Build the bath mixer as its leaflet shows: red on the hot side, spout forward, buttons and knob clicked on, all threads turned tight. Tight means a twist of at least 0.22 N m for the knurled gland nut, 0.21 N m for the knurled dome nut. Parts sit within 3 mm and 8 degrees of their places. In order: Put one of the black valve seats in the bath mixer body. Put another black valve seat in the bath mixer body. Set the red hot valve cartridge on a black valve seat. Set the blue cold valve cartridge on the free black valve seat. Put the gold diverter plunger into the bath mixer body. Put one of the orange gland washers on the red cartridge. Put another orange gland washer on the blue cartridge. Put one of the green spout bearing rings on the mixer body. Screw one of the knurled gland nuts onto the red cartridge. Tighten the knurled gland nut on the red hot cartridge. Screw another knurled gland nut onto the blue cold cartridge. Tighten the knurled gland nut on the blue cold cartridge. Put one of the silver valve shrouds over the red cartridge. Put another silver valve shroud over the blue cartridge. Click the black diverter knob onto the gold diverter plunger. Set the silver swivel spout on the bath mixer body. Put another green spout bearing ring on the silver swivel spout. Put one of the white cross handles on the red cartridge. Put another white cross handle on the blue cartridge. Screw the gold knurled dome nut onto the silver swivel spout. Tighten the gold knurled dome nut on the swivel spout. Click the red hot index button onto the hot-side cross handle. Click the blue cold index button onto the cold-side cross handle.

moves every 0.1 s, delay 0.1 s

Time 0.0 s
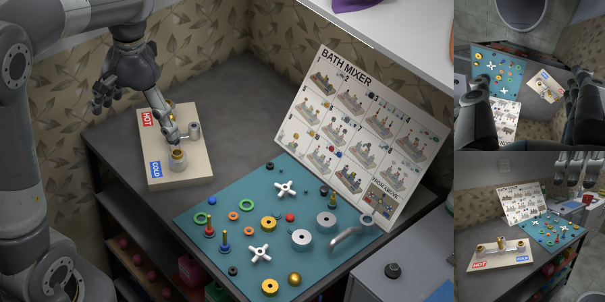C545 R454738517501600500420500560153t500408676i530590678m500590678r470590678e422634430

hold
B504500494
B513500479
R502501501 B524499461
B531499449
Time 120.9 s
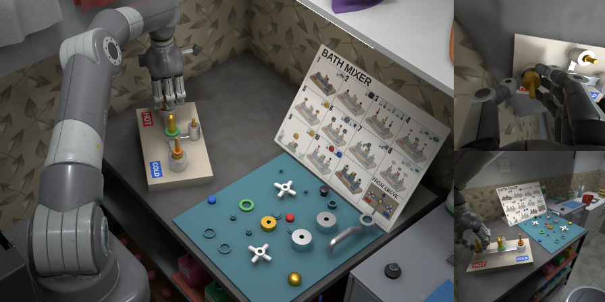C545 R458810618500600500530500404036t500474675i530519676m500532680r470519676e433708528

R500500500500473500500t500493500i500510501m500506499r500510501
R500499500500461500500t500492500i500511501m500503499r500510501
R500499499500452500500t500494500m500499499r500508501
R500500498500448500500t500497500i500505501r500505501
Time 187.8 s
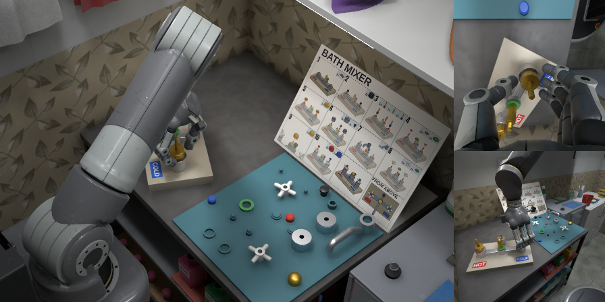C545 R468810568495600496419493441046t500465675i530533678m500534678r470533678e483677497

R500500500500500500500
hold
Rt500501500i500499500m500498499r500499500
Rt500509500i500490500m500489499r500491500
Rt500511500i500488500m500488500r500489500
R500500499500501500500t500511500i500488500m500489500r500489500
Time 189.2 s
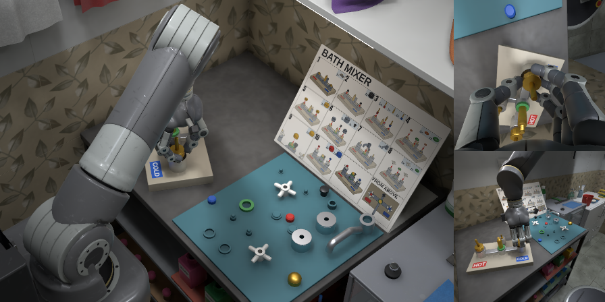C545 R469811568494600499402493480031t500477674i530509673m500531678r470510673e480674497

R497498497500553500500i500498500
R497498498500553500500
R497498498500553499500
R497498499500553499500
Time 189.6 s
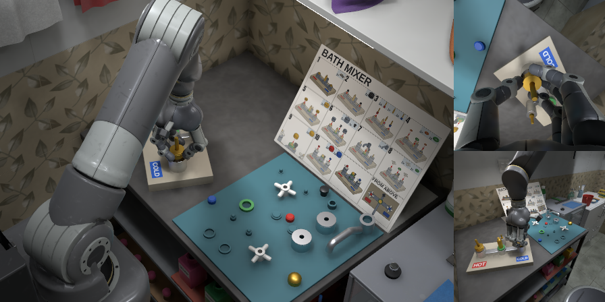C545 R469811567494600503413493549031t500477674i530507673m500531679r470508673e474670497

R497498500500553499500
R497498501500554499500
R497498501500555499500t500525490i500499500m500471492r500499500
R498498502500555500500
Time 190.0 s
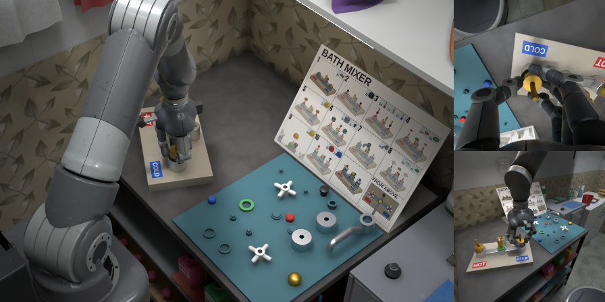C545 R468811566498600506476494597031t500477674i530507673m500532679r470508673e463666499

R498498503500556500500
R499498503499556500500
R499498504499556500500e464503511
R500499504500556500500e465505511
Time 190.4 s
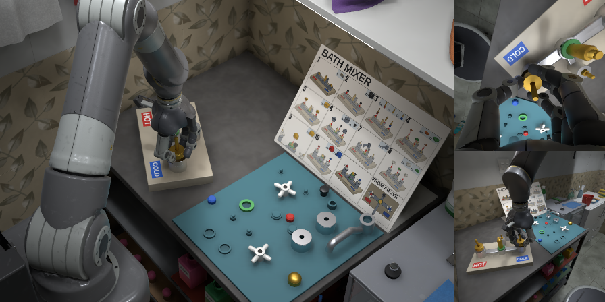C545 R467811566503600505557494582031t500478675i530506673m500532679r470507673e449665502

R501499504500555499500e469507509
R502498503499551500500e475508508
R502498503500539500500
R502499502500529500500
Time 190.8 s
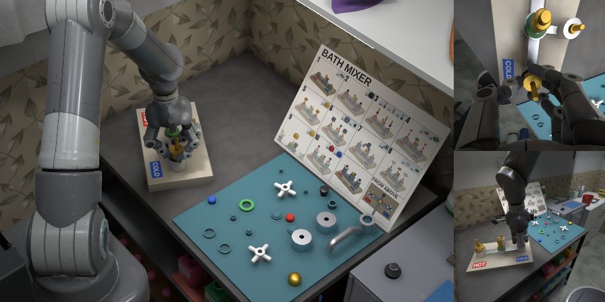C545 R466811568506600500600494507031t500478675i530506673m500532679r470507673e434668507

R503498501500525500500
R503499501500524500500m500470490
R503499501500525500500
R503498501500525501500
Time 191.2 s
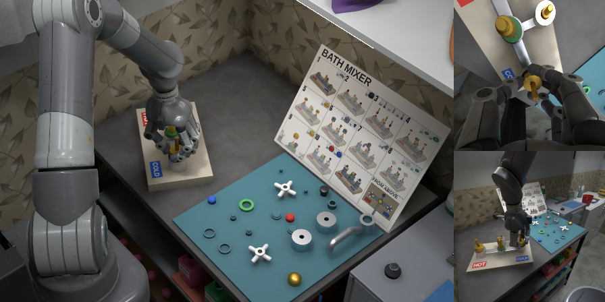C545 R466811568506600498596493474031t500478675i530506673m500532679r470507673e430670509

R503498500501525501500
R503499500501525500500
R503499500500525500500
R503499500500525500500
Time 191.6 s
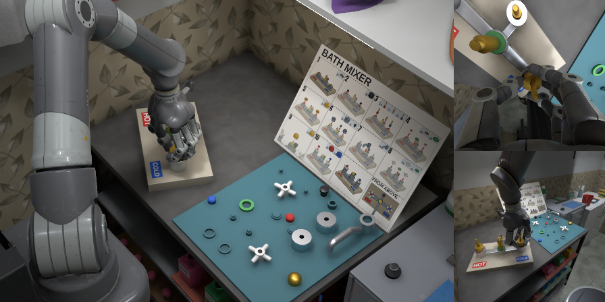C545 R467811569505600497580494440031t500478675i530506673m500532679r470507673e426673511

R503498499500525501500
R502498499500525501500
R502499499500526500500
R502499499501524500500
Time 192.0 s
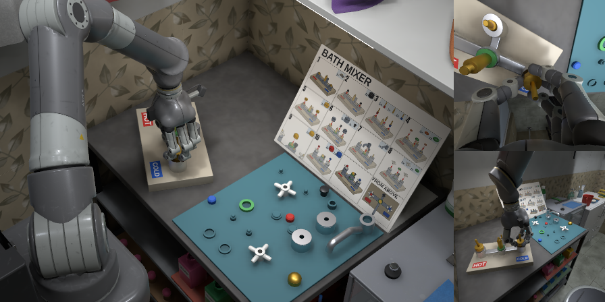C545 R467811569503600494549494413032t500478675i530506673m500532679r470507673e422676513

R502499499501517500500
R503499499500512500500i500499500m500468489
R503499499500510500500
R503498499500510500500
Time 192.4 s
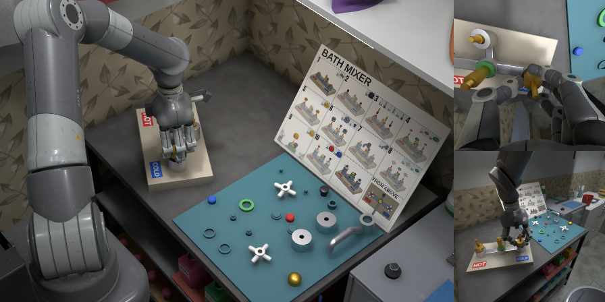C545 R467811569502600494530494405032t500478675i530504672m500533679r470507673e421677513

R503498498500510500500
R503499498500508500500i500503501
Rt500525489i500500501m500467489r500498500
hold
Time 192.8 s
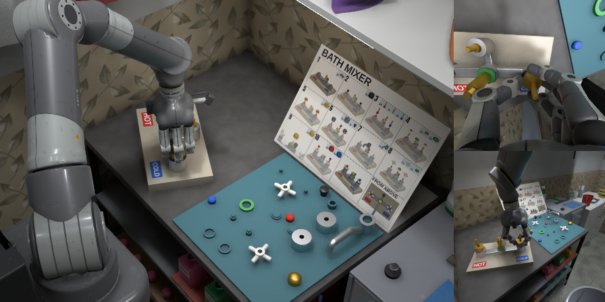C545 R468811569501600494518494402031t500478675i530505672m500532679r470507673e420678514

hold
hold
R500500499500500500500
hold
hold
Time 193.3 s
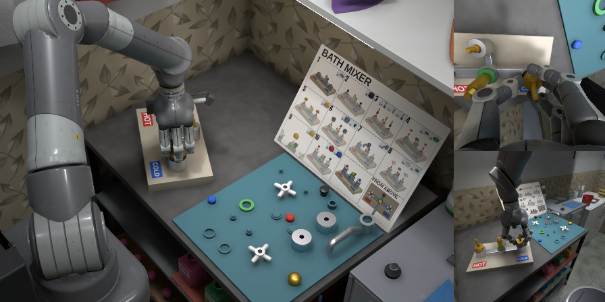C545 R468811569501600494518494402031t500478675i530504673m500533679r470505673e420678514

hold
R500500500500500500500
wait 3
R500500500500500500500
hold
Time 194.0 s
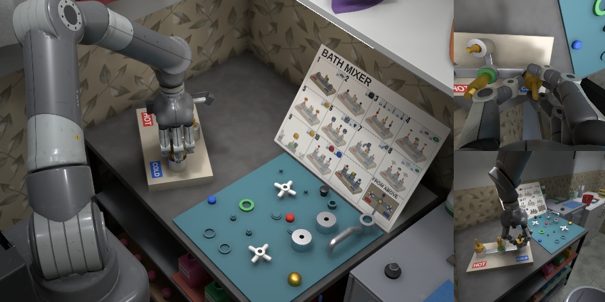C545 R468811569501600494519494402031t500479675i530504673m500533680r470505673e420679514

hold
Rt500523490i500500499m500465488
Rt500521491m500476493
R501499498500501500500t500510497m500485497
R502499497501502500500t500499500i500501501m500500501
R502499497501502500500t500498500i500502501m500501500r500502500
Rt500498499i500504501m500503499r500504500
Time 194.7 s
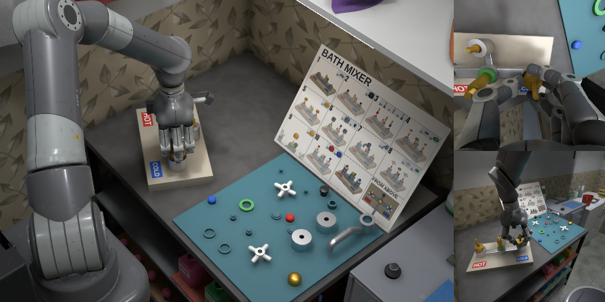C545 R468811569501600494518494402033t500478676i530504672m500534680r470505673e420678514

Rt500498499i500505500m500504499r500505500
Rt500492500i500518503m500508499r500518503
R500499499500492500500t500487500i500522504m500505499r500521504
R500500499500479500500t500489501i500520504m500500499r500519504
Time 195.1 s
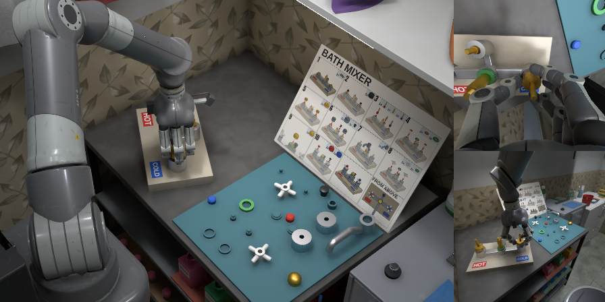C545 R468811569501600494517494402043t500473675i530512674m500538679r470512674e420678513

R499500498500467500500t500496500i500512502m500495499
R500500498500458500500i500506501m500493499r500506501
R500499498500454500500t500501500m500495500r500503501
R500499499500453500500i500502500m500497500
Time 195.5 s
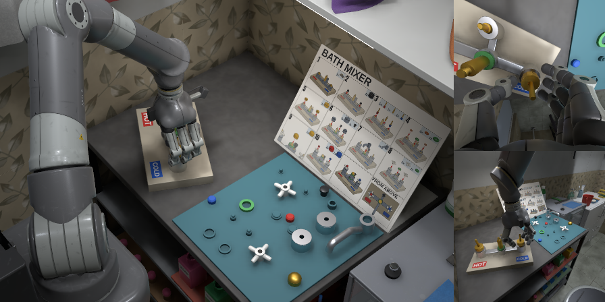C545 R468811568504600495560494420049t500464676i530531678m500536678r470531677e424674512

R500500499500459500500
R500500499500467500500
R500499500500480500500
R500500500500493500500
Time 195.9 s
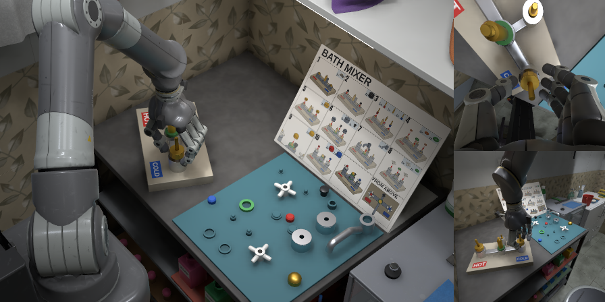C545 R468811568506600498596494472046t500465676i530533678m500534678r470533678e431670509

hold
R500500499
Rt500501500i500499500m500498500r500498500
Rt500510500i500491500m500490500r500490500
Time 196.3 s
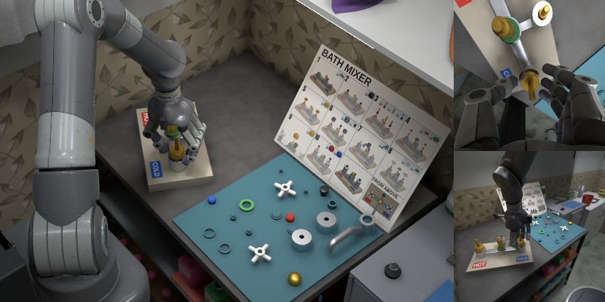C545 R468811568506600499597494478046t500465676i530533678m500534678r470533678e431670509

Rt500512500i500489500m500488500r500488500
Rt500512500i500489500m500488500r500488500
Rt500499500i500494500m500501499r500495500
Ri500495500r500495500
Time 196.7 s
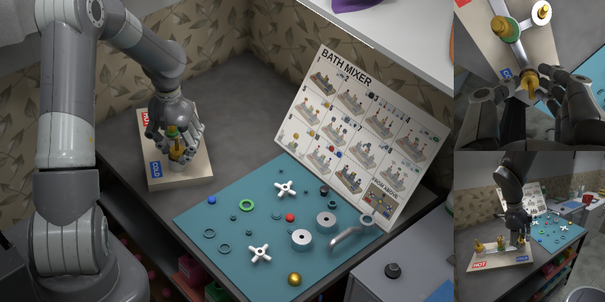C545 R468810568506600499597494478034t500471677i530523678m500529679r470522678e431670509

Rt500503499i500499500m500496499r500499500
Rt500517495i500495498m500488498r500493498
Rt500528490i500490496m500483496r500488495
R500500500500508500500t500533486i500486495m500479494r500486494
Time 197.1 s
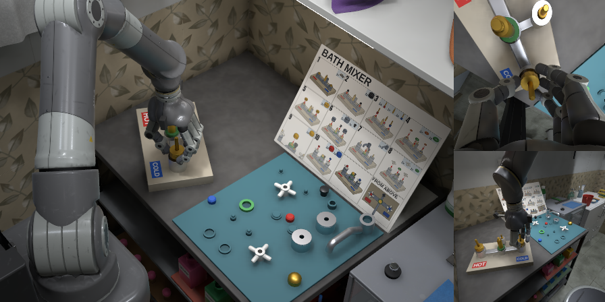C545 R467811568506600499597494478033t500473676i530518677m500529679r470515677e431670509

R501500501500518500500t500530486i500490496m500477493
R502499501500524500500t500529487i500494498m500474492r500494498
R503499500500526500500t500526488m500471491
R504499500500526500500
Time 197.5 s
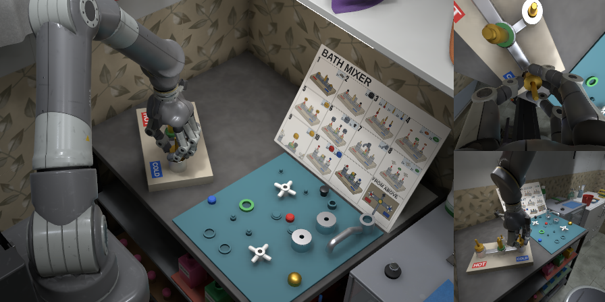C545 R466811568505600497588494452031t500479675i530506672m500533680r470503672e427672510

R504499499500526500500
R504499500500522500500
R505499500500515500500m500468489
R504499499500511500500
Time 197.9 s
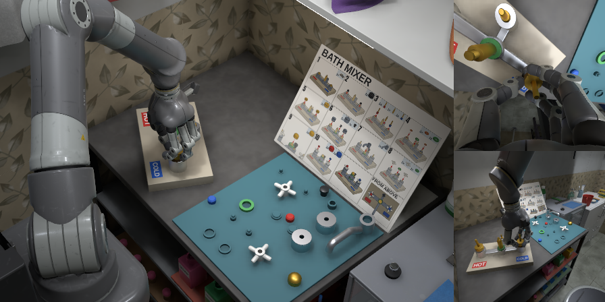C545 R467811569504600495568494427031t500479674i530504672m500533680r470502672e425674511

R503499498500510500500
R504499499500510499500
R504499499500510499500
R504499498500516500500
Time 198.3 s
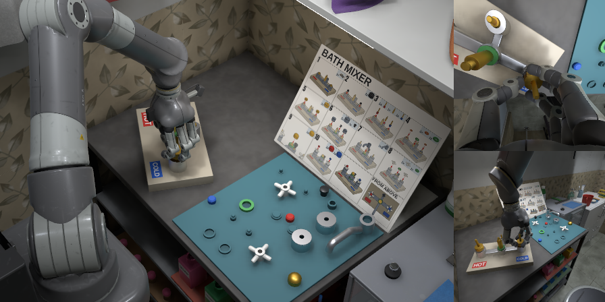C545 R467811569503600495559494419031t500479674i530504672m500533680r470502672e423675512

R504499498500523500500
R503499497500521500500t500524489
R502499497500515500500
R503499498500511500500
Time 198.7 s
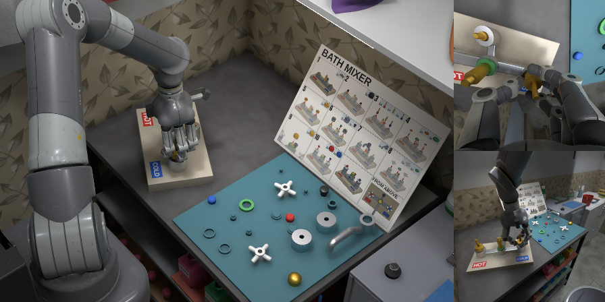C545 R467811569502600495537494407032t500479674i530504672m500534680r470502672e421677513

R503499498500510500500
R503499497500510500500
R503499497500510500500
R503499497500508500500
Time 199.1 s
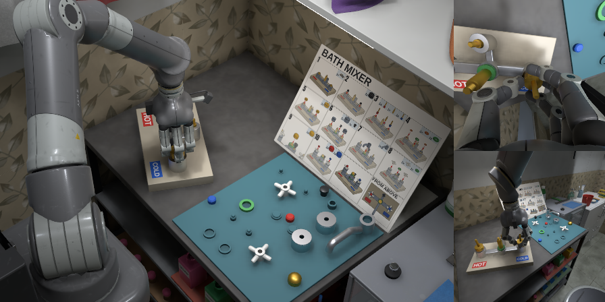C545 R467811569501600494524494403031t500479674i530503671m500534680r470502672e420678513

hold
Rm500467488
hold
R500499499500500500500
hold
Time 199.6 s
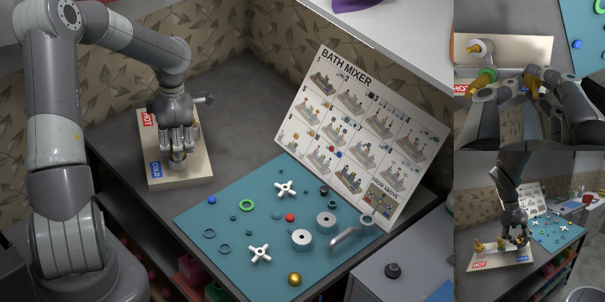C545 R467811569501600494518494402031t500479674i530503671m500533680r470502672e420678514

hold
hold
hold
R500500499500500500500t500524490i500501501m500466488
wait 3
R501499498500501500500t500515495m500478494
R502499497500502500500t500502499i500501500m500496499
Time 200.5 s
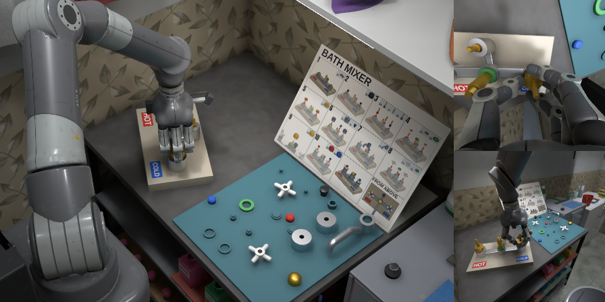C545 R467811569501600494518494402032t500479675i530503672m500534680r470502672e420678514

Rt500499500m500501500r500501500
R502500497t500498499i500503500m500503500r500503500
Rt500498499i500504500m500504499r500504500
R501500498500498500500t500495499i500511502m500505499r500511502
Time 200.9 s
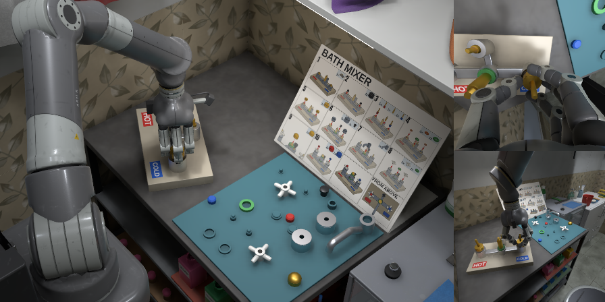C545 R468811569501600494517494402039t500475675i530505671m500536680r470504672e420678513

R500499499500488500500t500488501i500522505m500506499r500523505
R500499499500476500500t500487501i500522505m500501499r500523505
R500500498500464500500t500492501i500517504m500497499r500517503
R500500498500456500500t500498500i500509502m500494499r500509501
